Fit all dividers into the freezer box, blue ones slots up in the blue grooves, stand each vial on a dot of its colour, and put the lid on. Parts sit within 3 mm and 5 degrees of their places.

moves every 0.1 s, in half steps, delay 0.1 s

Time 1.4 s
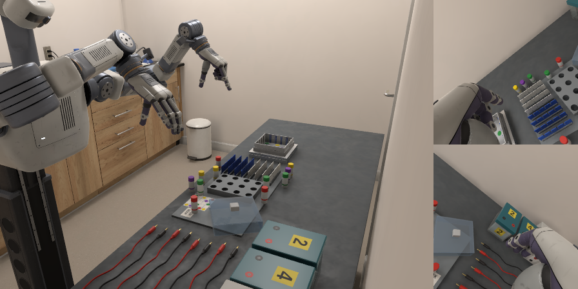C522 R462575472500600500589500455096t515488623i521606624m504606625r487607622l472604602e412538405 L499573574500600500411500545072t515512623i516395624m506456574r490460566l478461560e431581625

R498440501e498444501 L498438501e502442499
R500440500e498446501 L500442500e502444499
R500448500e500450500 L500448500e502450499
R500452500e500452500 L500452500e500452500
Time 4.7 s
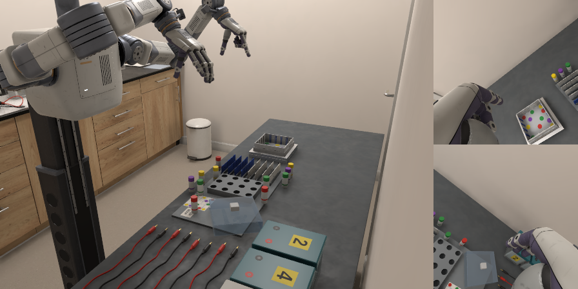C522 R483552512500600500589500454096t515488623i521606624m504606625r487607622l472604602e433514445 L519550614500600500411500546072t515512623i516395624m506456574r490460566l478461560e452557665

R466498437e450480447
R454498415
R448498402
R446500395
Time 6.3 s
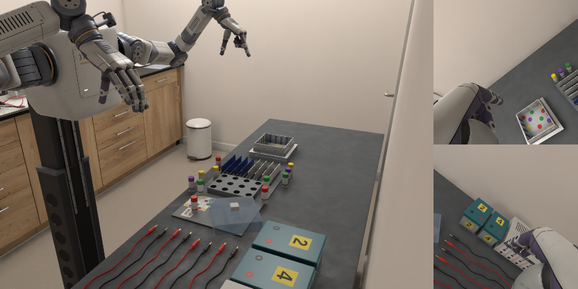C522 R445552439500600500589500455096t515488623i521606624m504606625r487607622l472604602e359531405 L519550613500600500411500546072t515512623i516395624m506456574r490460566l478461560e452557665

R446500397
R450498404
R461500426
R474500451
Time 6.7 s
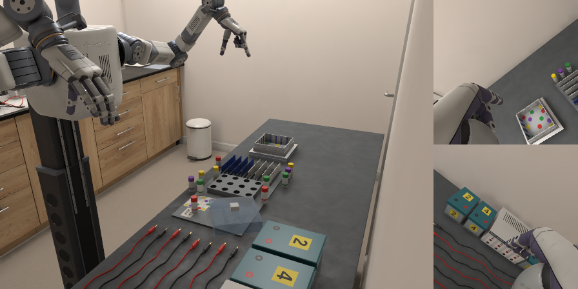C522 R435552419500600500589500454096t515488623i521606624m504606625r487607622l472604602e340536408 L519550613500600500411500546072t515512623i516395624m506456574r490460566l478461560e452557665

R487500477
hold
hold
hold
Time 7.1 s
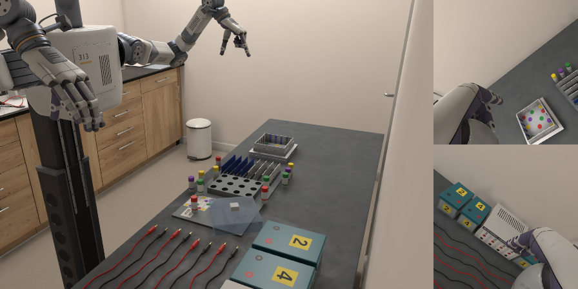C522 R431552413500600500589500454096t515488623i521606624m504606625r487607622l472604602e335538409 L519550613500600500411500546072t515512623i516395624m506456574r490460566l478461560e452557665

hold
L500502500
L502510499501498502500
L504528499501496502500
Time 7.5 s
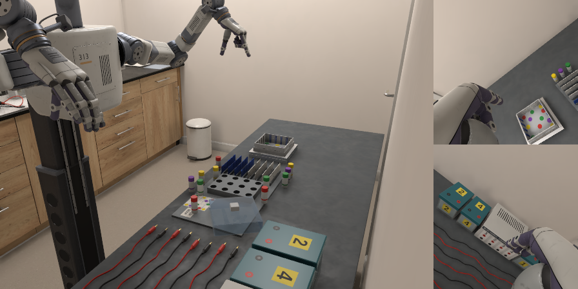C522 R431552413500600500589500454096t515488623i521606624m504606625r487607622l472604602e335538409 L519550613500600500411500546072t515512623i516395624m506456574r490460566l478461560e452557665

L508550498503492503500e496530495
L509572495504490505500e495546491
L509590487504490507500e498556484
L506604476504490507500e495564481
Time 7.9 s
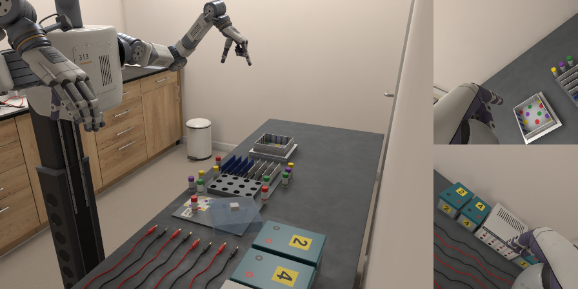C522 R431552413500600500589500454096t515488623i521606624m504606625r487607622l472604602e335538409 L521561613497600502409497541072t515512623i516395624m506456574r490460566l478461560e452562664

L502614462504490507500e495572474
L498618447504494505500e497576468
L493614429503498503500e501578458
L486608413e503580451
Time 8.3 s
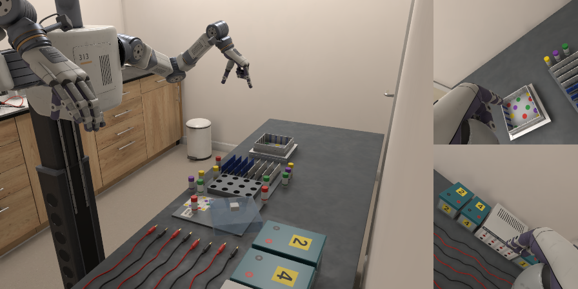C522 R431552413500600500589500454096t515488623i521606624m504606625r487607622l472604602e335538409 L521582605492600504407492536072t515512623i516395624m506456574r490460566l478461560e451575659

L480596400502504499500e506578446
L475584389499506496500e507572442
L472566385496510495500e509566442
L470550390494510493500e507558444
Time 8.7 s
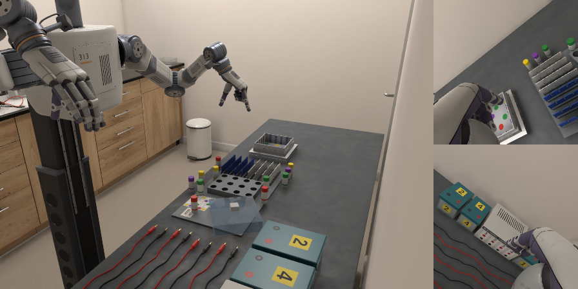C522 R431552413500600500589500454096t515488623i521606624m504606625r487607622l472604602e335538409 L517600586493600505408492538072t515512623i516395624m506456574r490460566l478461560e452589650

L468534399493510491500e508548448
L472524412493510491500e506538455
L477514432494508493500e504528463
L483508455497506497500
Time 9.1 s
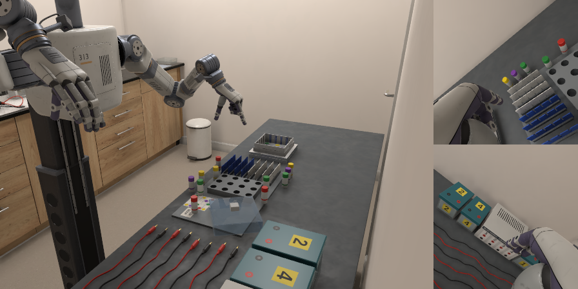C522 R431552413500600500589500454096t515488623i521606624m504606625r487607622l472604602e335538409 L512606567499600501411498545072t515512623i516395624m506456574r490460566l478461560e454599640

L492502477
hold
L500500500498500501500
hold
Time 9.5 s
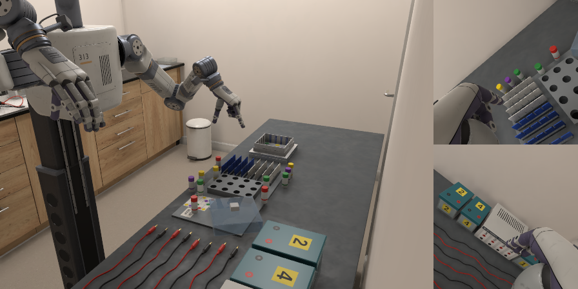C522 R431552413500600500589500454096t515488623i521606624m504606625r487607622l472604602e335538409 L511607563500600501411499546072t515512623i516395624m506456574r490460566l478461560e455601636

hold
L500512500t500495501i499505501
L500528500t500488501i499511501
L498556501t500488501i500513501
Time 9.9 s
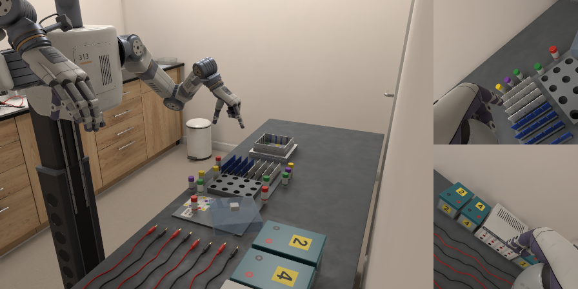C522 R431552413500600500589500454096t515488623i521606624m504606625r487607622l472604602e335538409 L511608563500600500411500546067t515510624i515398625m506456574r490460566l478461560e454601636

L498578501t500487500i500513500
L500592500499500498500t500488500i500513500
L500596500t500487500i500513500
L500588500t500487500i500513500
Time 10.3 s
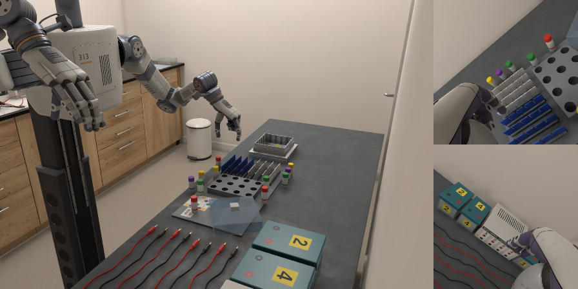C522 R431552413500600500589500454096t515488623i521606624m504606625r487607622l472604602e335538409 L511622563500600500411500546042t515493624i515415625m506456574r490460566l478461560e446604638

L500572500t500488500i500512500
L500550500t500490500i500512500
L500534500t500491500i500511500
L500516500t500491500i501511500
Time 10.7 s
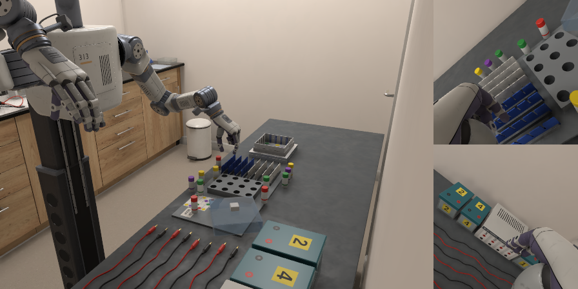C522 R431552413500600500589500454096t515488623i521606624m504606625r487607622l472604602e335538409 L510635563500600500411500546021t515479624i515430625m506457574r490460566l478461560e439607638

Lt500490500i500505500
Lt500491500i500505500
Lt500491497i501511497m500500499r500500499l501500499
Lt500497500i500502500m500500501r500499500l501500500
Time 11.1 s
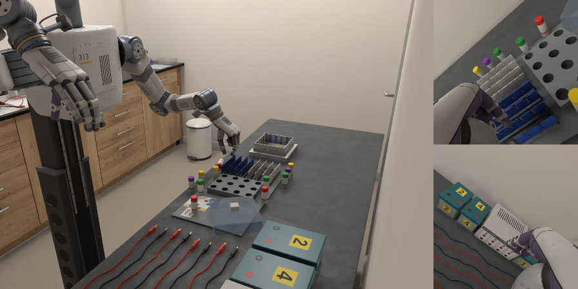C522 R431552413500600500589500454096t515488623i521606624m504606625r487607622l472604602e335538409 L510637563500600500411500546006t515468624i515438625m506457574r490460566l478461560e439607638

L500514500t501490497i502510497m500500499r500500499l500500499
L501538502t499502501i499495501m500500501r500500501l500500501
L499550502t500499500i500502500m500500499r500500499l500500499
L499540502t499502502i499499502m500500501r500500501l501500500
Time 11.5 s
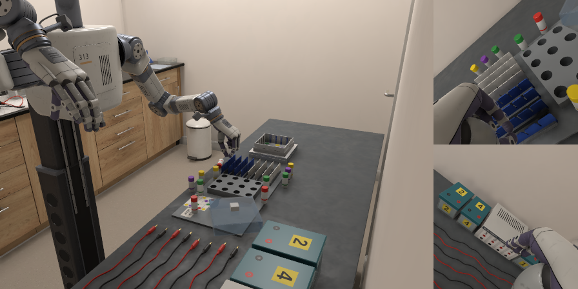C522 R431552413500600500589500454096t515488623i521606624m504606625r487607622l472604602e335538409 L511641563500600500411500546000t515463623i516444624m506456574r490460566l479461560e438608637

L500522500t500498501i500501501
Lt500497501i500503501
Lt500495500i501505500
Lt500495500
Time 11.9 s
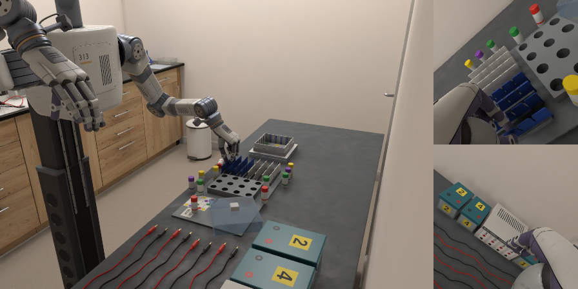C522 R431552413500600500589500454096t515488623i521606624m504606625r487607622l472604602e335538409 L511645563500600500411500546000t515462625i516445626m506457575r490460566l479461559e435609637

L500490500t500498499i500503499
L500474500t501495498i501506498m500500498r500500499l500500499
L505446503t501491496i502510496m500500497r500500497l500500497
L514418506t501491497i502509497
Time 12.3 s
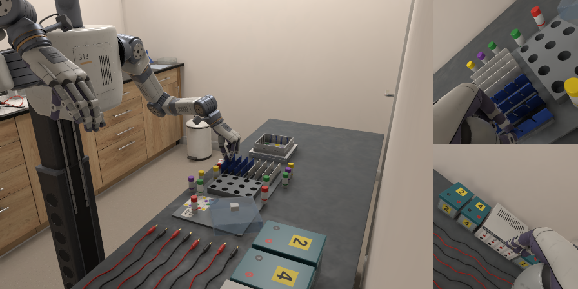C522 R431552413500600500589500454096t515488623i521606624m504606625r487607622l472604602e335538409 L511642563500600500411500546000t515460624i517447626m506456574r490460566l479461559e436609637

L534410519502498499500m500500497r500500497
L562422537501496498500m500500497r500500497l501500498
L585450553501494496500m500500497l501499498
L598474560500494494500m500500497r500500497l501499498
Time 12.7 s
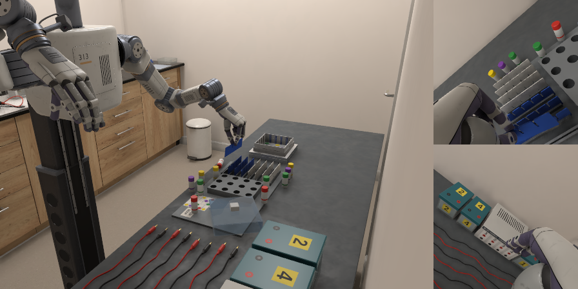C522 R431552413500600500589500454096t515488623i521606624m504606625r487607622l472604602e335538409 L518627568502600500411501545000t515460624i517448626m506456570r490460562l479461556e444604639

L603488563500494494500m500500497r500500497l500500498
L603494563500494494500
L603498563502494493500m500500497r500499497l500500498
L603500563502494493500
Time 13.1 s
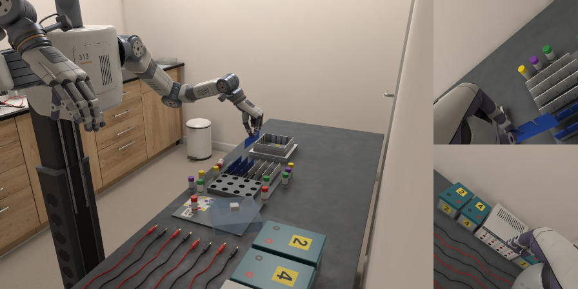C522 R431552413500600500589500454096t515488623i521606624m504606625r487607622l472604602e335538409 L538624580505600501409504541000t515460624i517448626m506456567r490460559l479460554e451599641

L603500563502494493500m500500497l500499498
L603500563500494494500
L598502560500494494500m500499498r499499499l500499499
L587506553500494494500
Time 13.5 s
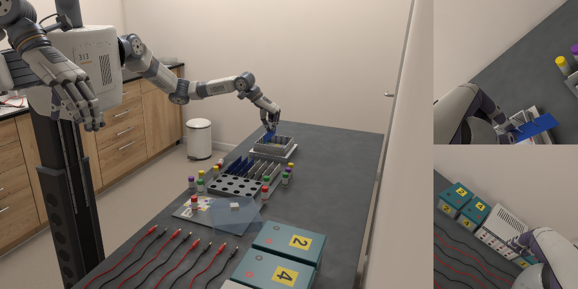C522 R431552413500600500589500454096t515488623i521606624m504606625r487607622l472604602e335538409 L557624592508600502408507538000t515460624i517448626m506456563r491459557l479459551e459595639

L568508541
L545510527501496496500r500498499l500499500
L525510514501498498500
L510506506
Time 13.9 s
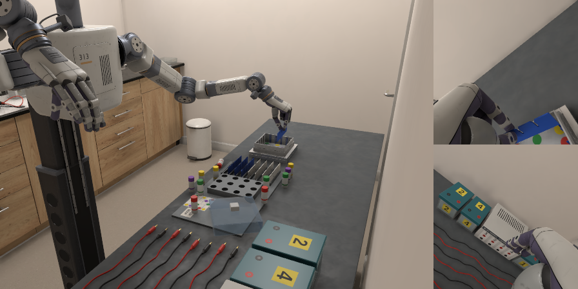C522 R431552413500600500589500454096t515488623i521606624m504606625r487607622l472604602e335538409 L569626600511599502407509535000t515460624i517448626m506455563r490458556l478458551e465593636

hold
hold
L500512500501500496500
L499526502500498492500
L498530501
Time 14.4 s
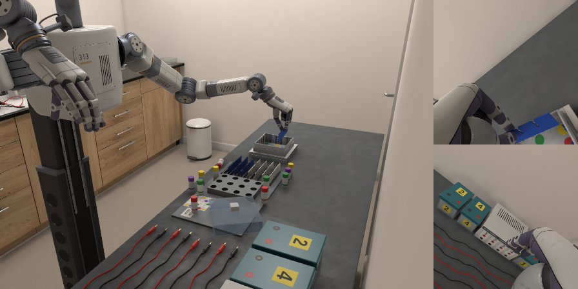C522 R431552413500600500589500454096t515488623i521606624m504606625r487607622l472604602e335538409 L570627600512599503407510535000t515460624i517448626m506455563r490457556l478458551e466593635

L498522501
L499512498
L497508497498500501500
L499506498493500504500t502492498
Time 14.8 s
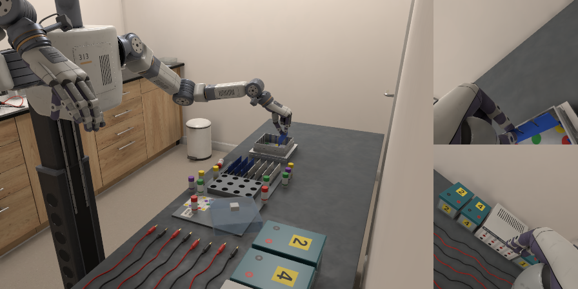C522 R431552413500600500589500454096t515488623i521606624m504606625r487607622l472604602e335538409 L570631600515599503407513534000t515460624i517448626m506455563r490457556l478458551e464595635

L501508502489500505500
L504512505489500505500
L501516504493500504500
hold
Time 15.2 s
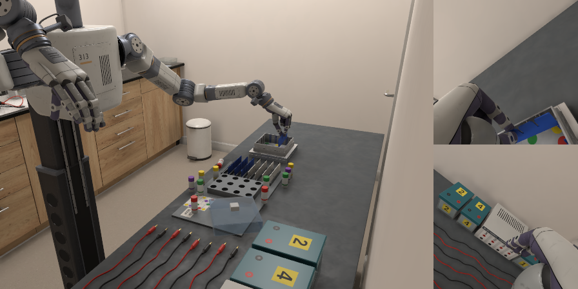C522 R431552413500600500589500454096t515488623i521606624m504606625r487607622l472604602e335538409 L570633600512599497407512534000t516460624i517448626m506455563r490457556l478458551e464595634

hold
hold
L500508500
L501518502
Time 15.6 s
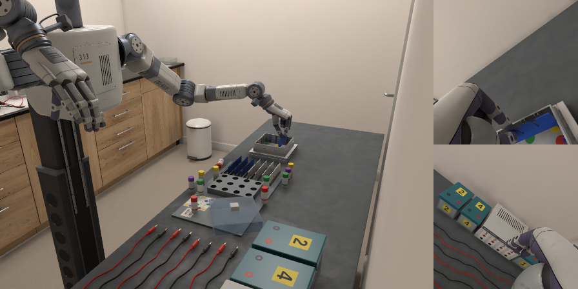C522 R431552413500600500589500454096t515488623i521606624m504606625r487607622l472604602e335538409 L570634600511599496407512534000t516459624i517448626m506455563r490457556l478458551e464596634

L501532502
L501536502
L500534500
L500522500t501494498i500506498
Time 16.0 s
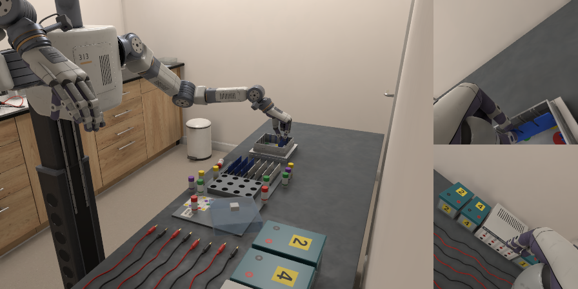C522 R431552413500600500589500454096t515488623i521606624m504606625r487607622l472604602e335538409 L570639601511599496407512534000t516460624i517448626m506455563r490457556l478458551e463597633

L502512499t500498499i500502499
L502502499t500501500i500499500
L502498499t500503500i500497500
L502492499t500505500i500495500
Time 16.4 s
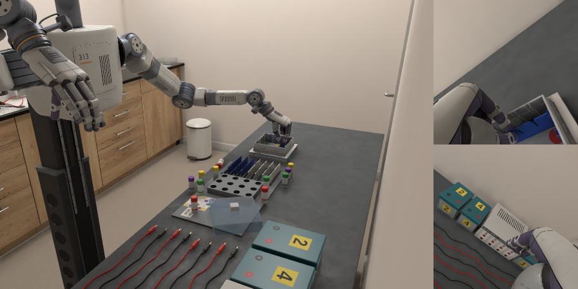C522 R431552413500600500589500454096t515488623i521606624m504606625r487607622l472604602e335538409 L570642600511599496407512534000t515460624i517447626m506455563r490457556l478458551e463598632

L499480498t500508500i499492500m500501505r500502504l501502502
L492466494500502500500t500505500i499494500m500501504r500501504l500501503
L466460474501504502500i499497500m500501508r500502507l501502505
L435464454501506504500l500501503
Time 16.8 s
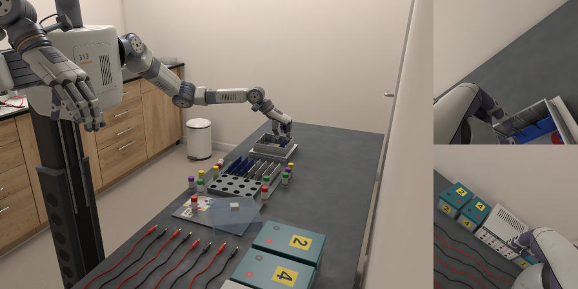C522 R431552413500600500589500454096t515488623i521606624m504606625r487607622l472604602e335538409 L570638600511599496407512534004t515467624i516440626m506456566r490459559l478459553e463597633

L411474435502506506500m500499504r500500504
L404486431502506506500m500500502r500500502l500500502
L403494427502506508500m500500502r500500502
L403500427502508508500m500500502
